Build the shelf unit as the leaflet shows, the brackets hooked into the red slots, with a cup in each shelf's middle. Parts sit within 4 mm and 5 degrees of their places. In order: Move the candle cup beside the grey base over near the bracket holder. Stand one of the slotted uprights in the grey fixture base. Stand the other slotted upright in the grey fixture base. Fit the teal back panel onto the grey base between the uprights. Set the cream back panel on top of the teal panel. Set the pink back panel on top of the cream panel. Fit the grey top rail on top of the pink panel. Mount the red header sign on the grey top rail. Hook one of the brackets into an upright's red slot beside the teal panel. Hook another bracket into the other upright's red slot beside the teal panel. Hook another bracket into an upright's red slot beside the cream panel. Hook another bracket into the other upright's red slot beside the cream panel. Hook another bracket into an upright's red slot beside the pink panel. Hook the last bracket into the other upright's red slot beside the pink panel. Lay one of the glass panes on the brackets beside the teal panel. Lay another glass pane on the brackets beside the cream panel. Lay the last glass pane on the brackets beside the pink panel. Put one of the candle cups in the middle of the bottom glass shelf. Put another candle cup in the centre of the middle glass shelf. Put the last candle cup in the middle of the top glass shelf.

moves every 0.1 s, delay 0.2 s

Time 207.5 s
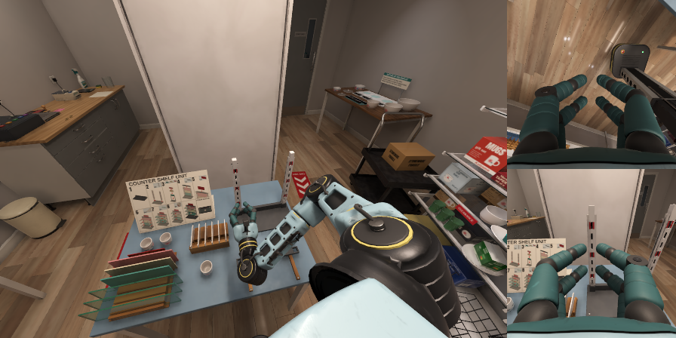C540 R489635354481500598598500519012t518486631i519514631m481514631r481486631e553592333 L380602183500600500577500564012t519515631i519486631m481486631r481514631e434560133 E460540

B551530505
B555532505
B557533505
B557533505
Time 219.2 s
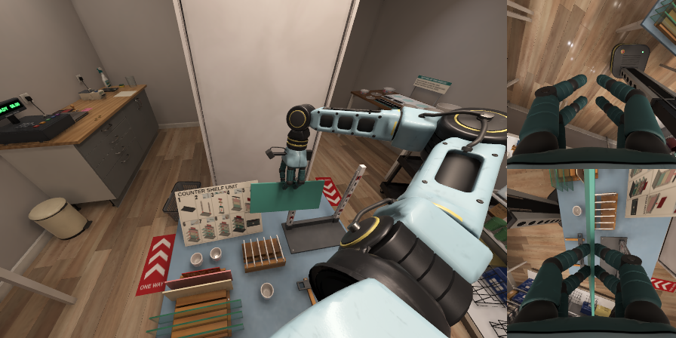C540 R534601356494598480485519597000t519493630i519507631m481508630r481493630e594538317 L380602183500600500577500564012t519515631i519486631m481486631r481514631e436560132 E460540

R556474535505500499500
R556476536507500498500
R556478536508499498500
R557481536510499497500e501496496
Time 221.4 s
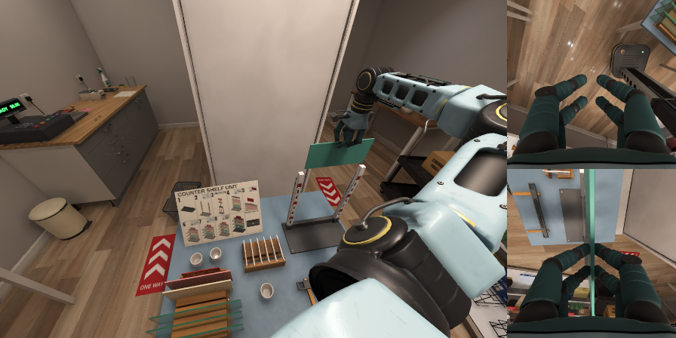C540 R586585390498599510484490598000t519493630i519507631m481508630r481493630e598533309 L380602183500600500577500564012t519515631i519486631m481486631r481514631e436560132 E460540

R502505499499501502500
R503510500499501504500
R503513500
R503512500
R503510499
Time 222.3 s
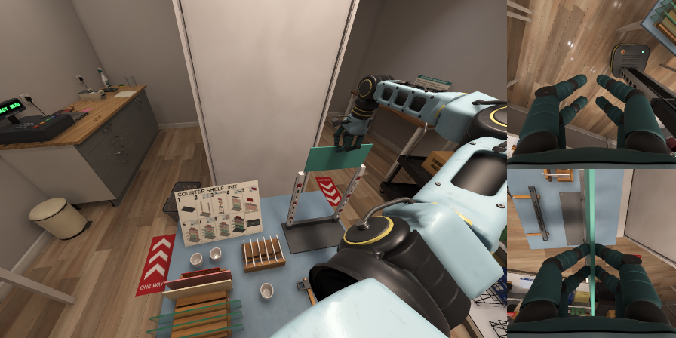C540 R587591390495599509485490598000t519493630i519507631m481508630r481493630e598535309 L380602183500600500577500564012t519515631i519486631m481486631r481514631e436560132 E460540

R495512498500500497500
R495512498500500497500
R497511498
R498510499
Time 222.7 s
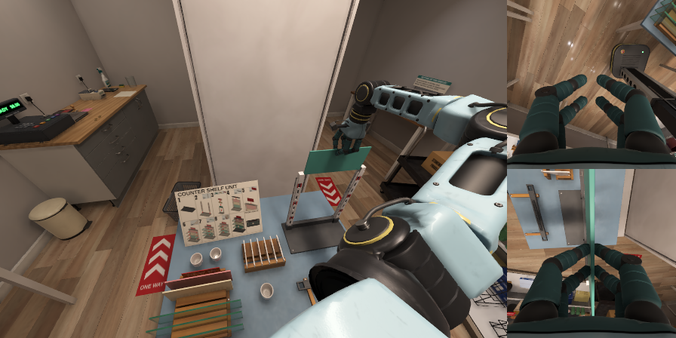C540 R587594390496600509485491598000t519493630i519507631m481508630r481493630e598536309 L380602183500600500577500564012t519515631i519486631m481486631r481514631e436560132 E460540

R499509499
R500506499
hold
hold
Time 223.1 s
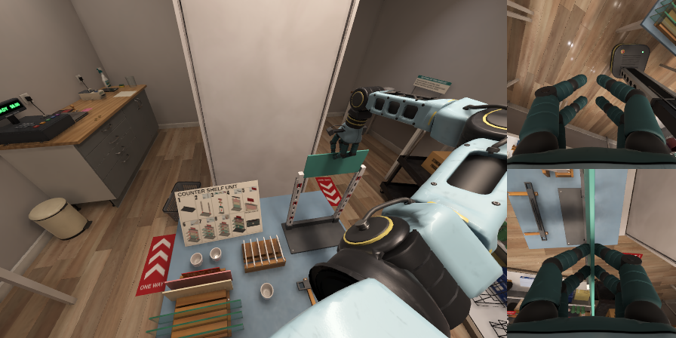C540 R586598390498600509485491598000t519493630i519507631m481508630r481493630e598536310 L380602183500600500577500564012t519515631i519486631m481486631r481514631e436560132 E460540

hold
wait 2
R500509499r500527483
R500520499
R500534499
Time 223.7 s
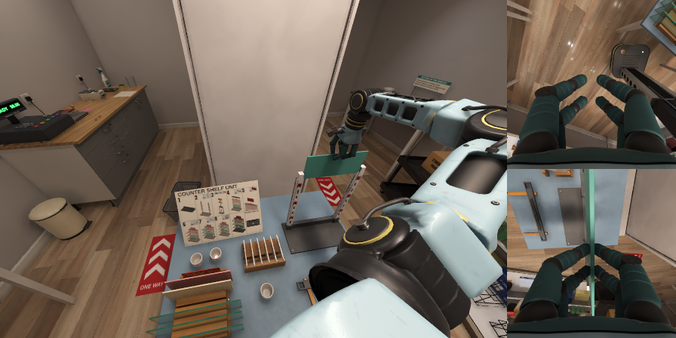C540 R586599390498600509485491598000t519493630i519507631m481508630r481493630e598536310 L380602183500600500577500564012t519515631i519486631m481486631r481514631e436560132 E460540

R500543499
R499550499
R499552499
R499553499
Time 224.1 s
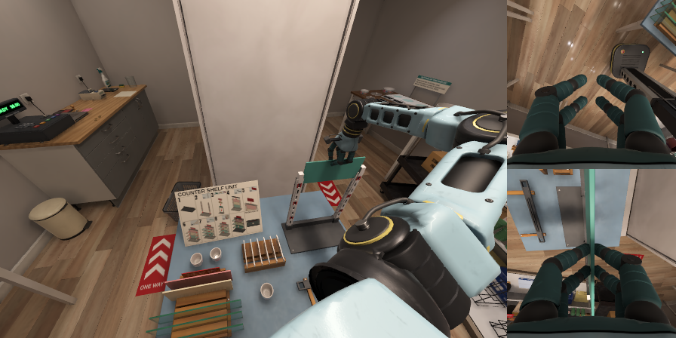C540 R586608390498600509485491598000t519493630i519507631m481508630r481493630e598538311 L380602183500600500577500564012t519515631i519486631m481486631r481514631e436560132 E460540

R500553499501500499500
R500553499
R500552499
R500553499
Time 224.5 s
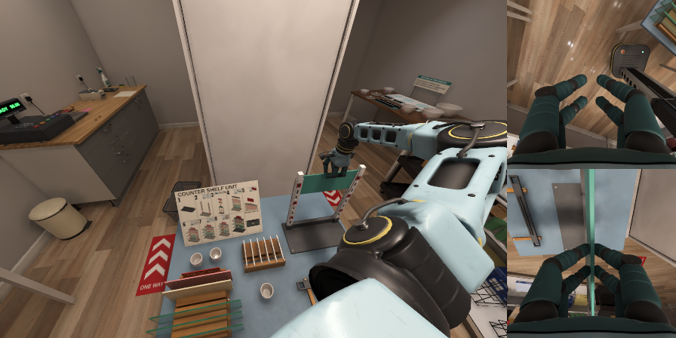C540 R586626390498600509485491598000t519493630i519507631m481508630r481493630e597544314 L380602183500600500577500564012t519515631i519486631m481486631r481514631e436560132 E460540

R500553499
R500553499
R500553499
R499552499
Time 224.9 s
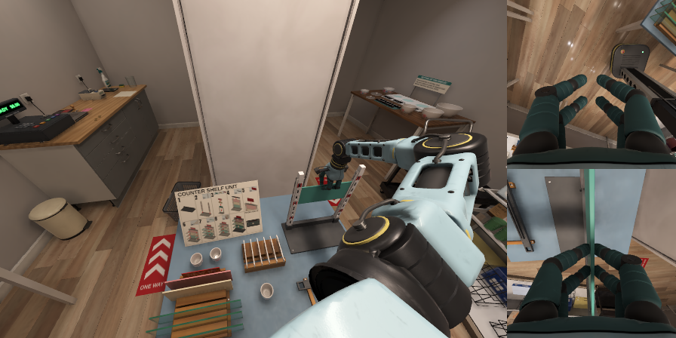C540 R586644390498600509485491598000t519493630i519507631m481508630r481493630e595552318 L380602183500600500577500564012t519515631i519486631m481486631r481514631e436560132 E460540

R500552499
R500552499
R500552499
R499548499
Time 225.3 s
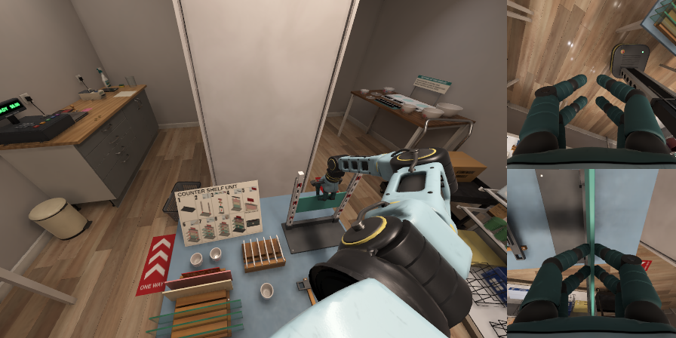C540 R586662390498600509485491598000t519493630i519507631m481508630r481493630e592563322 L380602183500600500577500564012t519515631i519486631m481486631r481514631e436560132 E460540

R499542499
R500532499
R500522499i500465473
R500512499
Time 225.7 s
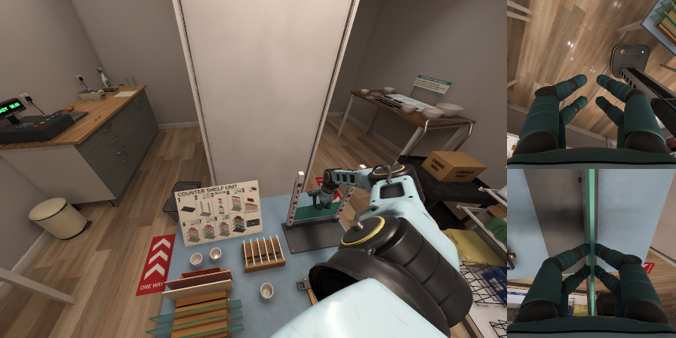C540 R586679390498600509485491598000t519493630i519507631m481508630r481493630e585577324 L380602183500600500577500564012t519515631i519486631m481486631r481514631e436560132 E460540

hold
hold
hold
hold
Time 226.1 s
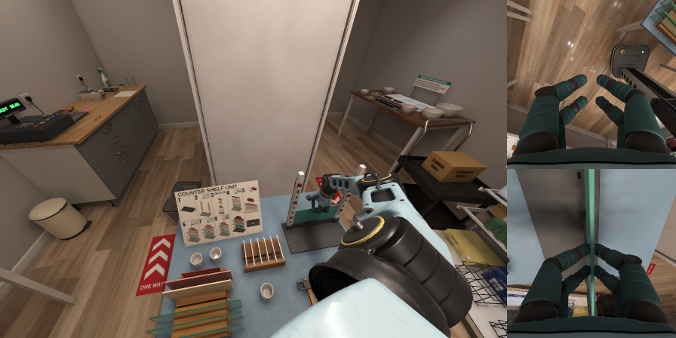C540 R586684390498600509485490598000t519493630i519507631m481508630r481493630e582582325 L380602183500600500577500564012t519515631i519486631m481486631r481514631e436560132 E460540

Rt500516491i500472481m500476486r500521489
Rt500506497i500490495m500491496r500507497
Rt500499500i500501500m500501500r500499500
Rt500497500i500503500m500503500r500497500
Rt500496500i500504500m500505500r500496500
hold
Rm500502500
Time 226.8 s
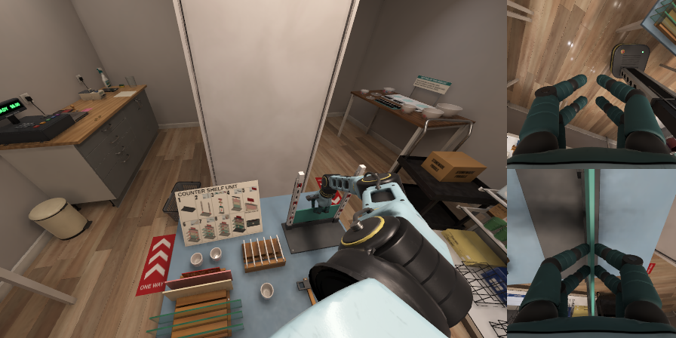C540 R586684390499600510485490598003t519491631i519509631m481510631r481491631e582582325 L380602183500600500577500564012t519515631i519486631m481486631r481514631e436560132 E460540

Rt500498500i500503500m500501500r500498500
R500498499m500501500
R500491499r500498500
R500483499
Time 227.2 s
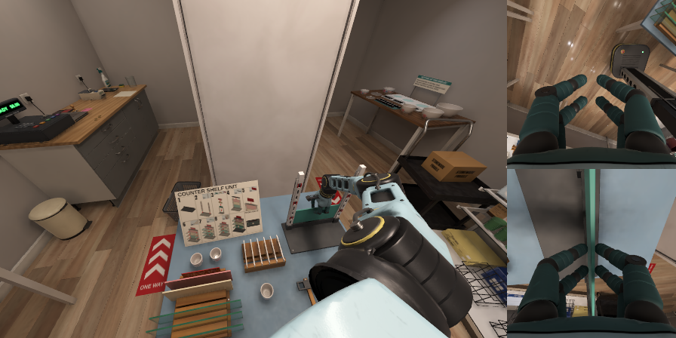C540 R586685390498600509485490598009t519487631i519513631m481513631r481487631e582582325 L380602183500600500577500564012t519515631i519486631m481486631r481514631e436560132 E460540

R499473496
R496467490499499501500t500499500
R490468474498498501500m500501500
R482473457496496502500
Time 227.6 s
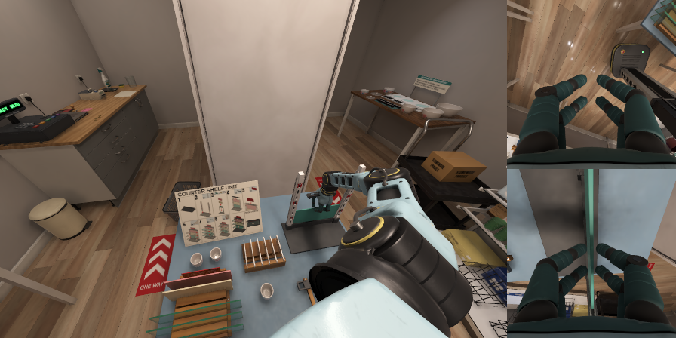C540 R586679389499600510485490598012t519486631i519514631m481514631r481486631e585578324 L380602183500600500577500564012t519515631i519486631m481486631r481514631e436560132 E460540

R474479444495495502500
R467483440494495503500
R461486442494495503500
R455488446494496503500
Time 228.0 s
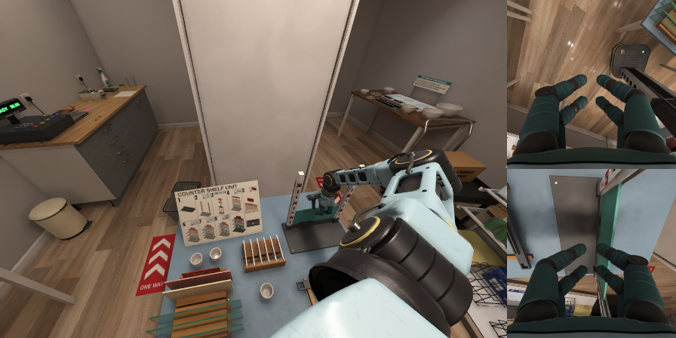C540 R580670376497600506481493598012t519485631i519514631m481514631r481486631e593563321 L380602183500600500577500564012t519515631i519486631m481486631r481514631e436560132 E460540

R450491451495496502500
R445493455495496502500
R441496460496496502500
R439498463496497502500
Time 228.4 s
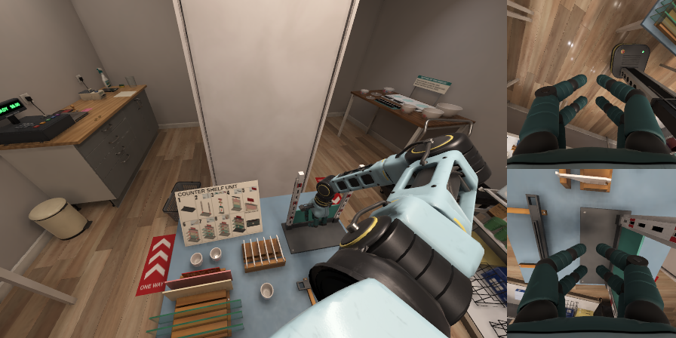C540 R565667359495600501476498597012t519485631i519514631m481515631r481486631e595553319 L380602183500600500577500564012t519515631i519486631m481486631r481514631e436560132 E460540

R437500468
R436502470498498501500
R436503473
R435504475
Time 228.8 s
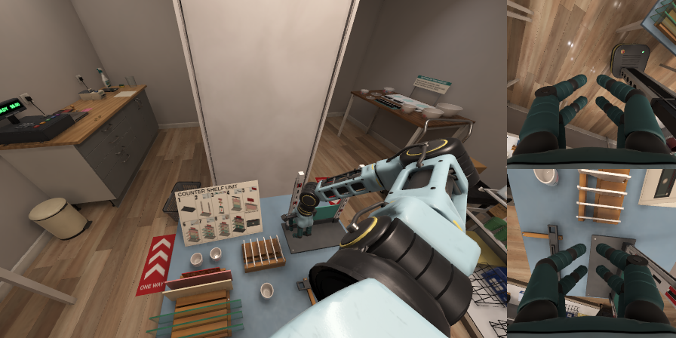C540 R545666347493600497473501596012t519485631i519514631m481515631r481486631e594556320 L380602183500600500577500564012t519515631i519486631m481486631r481514631e436560132 E460540

R434505476
R434507477501501500500e473549510
R434508478
R434509478502502500500
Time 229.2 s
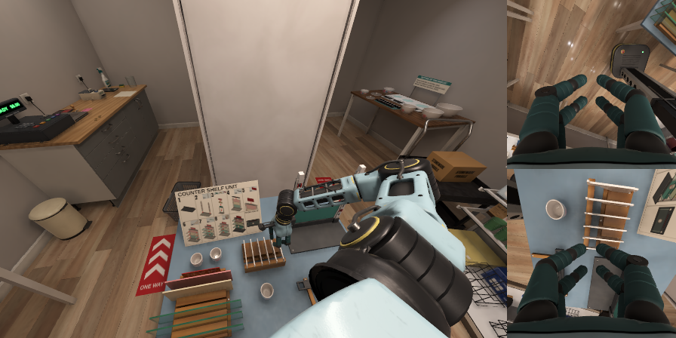C540 R523668339493600496472502596012t519485631i519514631m481515631r481486631e590570323 L380602183500600500577500564012t519515631i519486631m481486631r481514631e436560132 E460540

R434509478503502500500
R434510478503502500500
R435511477503502500500
R435512476504503500500
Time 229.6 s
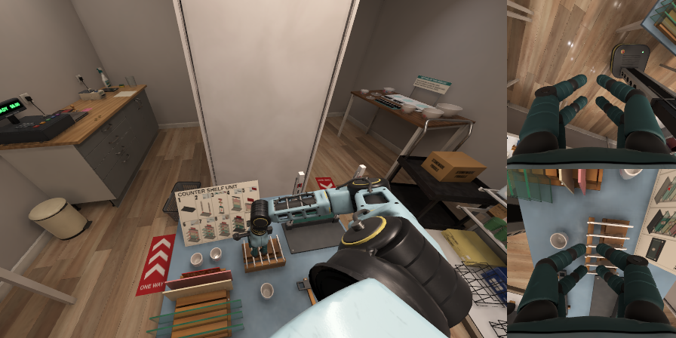C540 R501671332494600498474500597012t519485631i519514631m481515631r481486631e578586326 L380602183500600500577500564012t519515631i519486631m481486631r481514631e436560132 E460540

R436513475504503500500
R437514474505504499500
R438515472505504499500e436525486
R440517470505504499500e436521482
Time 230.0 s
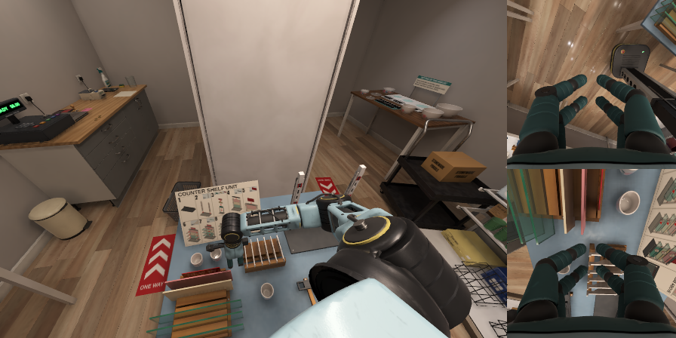C540 R480675325495600502477497597013t519485631i519514631m481515631r481486631e560601325 L380602183500600500577500564012t519515631i519486631m481486631r481514631e436560132 E460540

R442518467505504499500e437517478
R445519466505504499500e439514472
R454517468505504500500e447509472
R464514473
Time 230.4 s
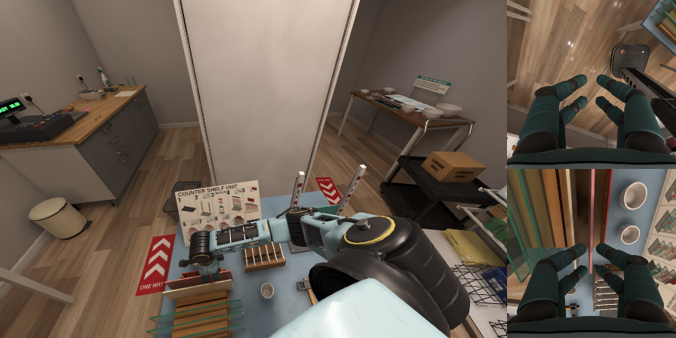C540 R459681315498600507482492598013t519485631i519514631m481515631r481486631e538608319 L380602183500600500577500564012t519515631i519486631m481486631r481514631e436560132 E460540

R479509482
hold
hold
hold
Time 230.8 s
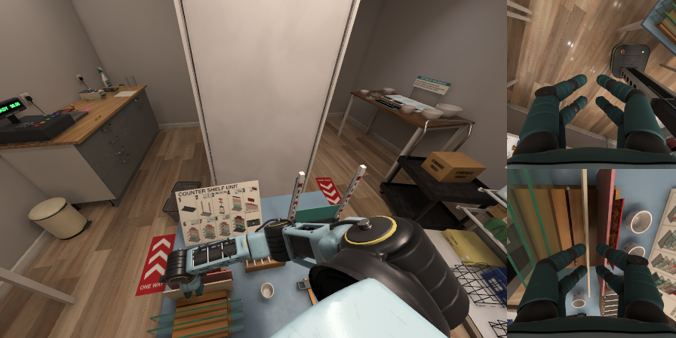C540 R448685307498599511484489598013t519485631i519514631m481515631r481486631e523611311 L381602183500600500577500564012t519515631i519486631m481486631r481514631e437560133 E460540

hold
hold
hold
hold
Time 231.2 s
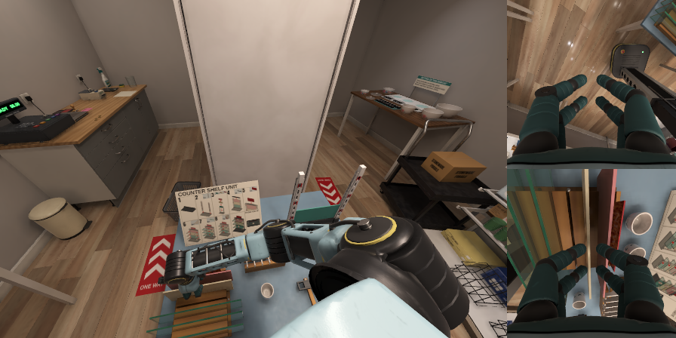C540 R447685307498599511484489598013t519485631i519514631m481515631r481486631e522611311 L381602183500600500577500564012t519515631i519486631m481486631r481514631e436560132 E460540

hold
R503500501
hold
hold
R501499500
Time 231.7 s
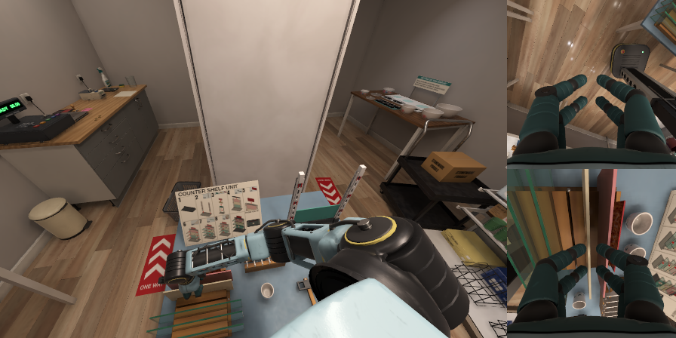C540 R448686307498599511484489598013t519485631i519514631m481515631r481486631e522611311 L381602183500600500577500564012t519515631i519486631m481486631r481514631e437560133 E460540

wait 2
R502505499501500500500
R502511498
R502518498
R502522499
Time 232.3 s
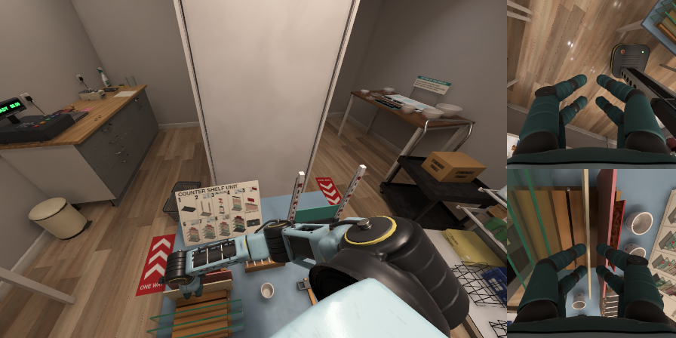C540 R448686307498599511484488598013t519485631i519514631m481515631r481486631e523611311 L381602183500600500577500564012t519515631i519486631m481486631r481514631e437560132 E460540

R502521499
R502518500
hold
R501505500
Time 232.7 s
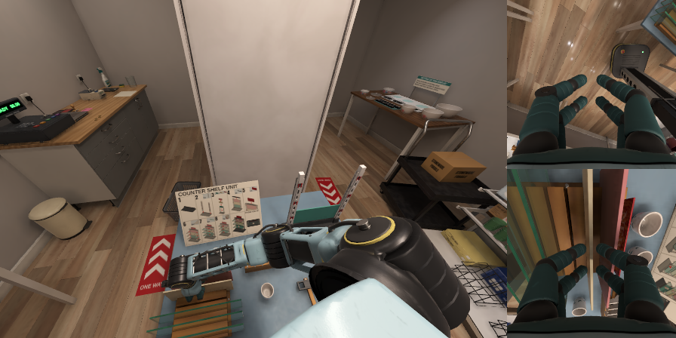C540 R448693307498599512484488598013t519485631i519514631m481515631r481486631e521612308 L381602183500600500577500564012t519515631i519486631m481486631r481514631e437560133 E460540

hold
Rt500504500i500495500m500496500r500504500
hold
Rt500504500i500495500m500496500
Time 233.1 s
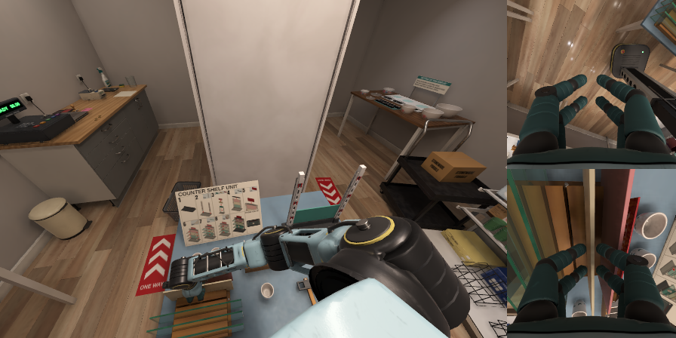C540 R448695307498599512484488598012t519485631i519514631m481515631r481486631e520613307 L381602183500600500577500564012t519515631i519486631m481486631r481514631e437560133 E460540

Rt500504500i500495500m500496500r500504500
Rt500504500i500495500m500496500r500504500
Rt500502500i500499499m500496500r500504500
Rt500503499i500493497m500495498r500505498
Rt500511494i500480489m500482491r500517491
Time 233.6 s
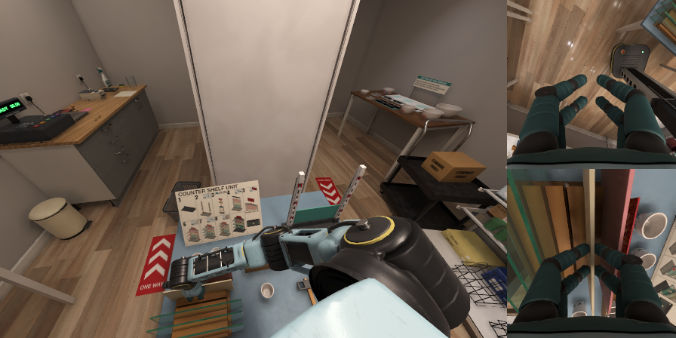C540 R448695307498599512484488598002t519491631i519509632m481509631r481491631e520613307 L381602183500600500577500564012t519515631i519486631m481486631r481514631e436560133 E460540

Rt500519489i500469481m500472482r500528482
Rt500521488i500467478m500469479r500531479
R502498500
R502493500
R501486500
R501472500
